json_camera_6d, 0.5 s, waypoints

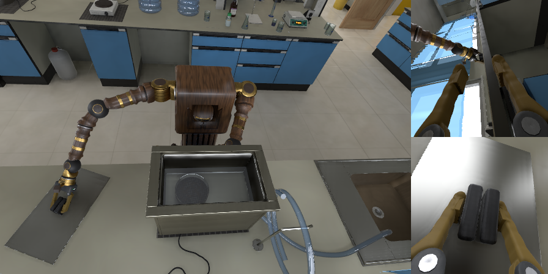R -702 337 981, -29 96 -3, -95 -28 10, 43. L -294 121 1237, -96 14 -22, -10 61 79, 41. Camera 1080, 10 -61 -79
{"right": {"position": [-0.702, 0.337, 0.981], "rotation": [-0.090, -0.053, -0.995, -0.953, -0.284, 0.101], "gripper": 0.043}, "left": {"position": [-0.294, 0.121, 1.237], "rotation": [-0.246, -0.783, 0.572, -0.096, 0.607, 0.789], "gripper": 0.041}}

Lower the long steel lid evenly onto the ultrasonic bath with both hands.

{"right": {"position": [-0.698, 0.335, 0.984], "rotation": [-0.074, -0.049, -0.996, -0.961, -0.262, 0.084], "gripper": 0.033}, "left": {"position": [-0.294, 0.121, 1.237], "rotation": [-0.246, -0.783, 0.572, -0.096, 0.607, 0.789], "gripper": 0.041}}
